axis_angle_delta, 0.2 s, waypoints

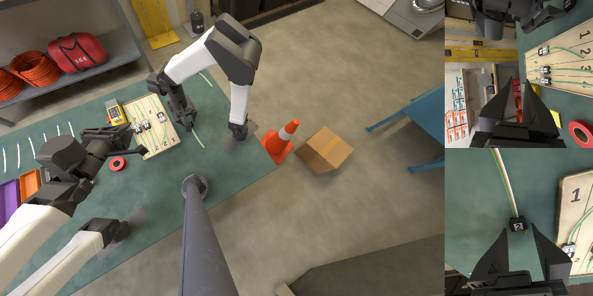R 256 -157 19, 7 -1 -100, 21 98 1, 49. L 275 37 173, 70 -60 -38, -23 31 -92, 27. Camera -118 -37 619, 27 -24 -93, -66 -75 0

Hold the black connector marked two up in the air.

right position: -0.1 0.0 -0.6; rotation: 0.84 0.46 0.28 0.3
left rotation: -0.72 -0.70 -0.01 0.1
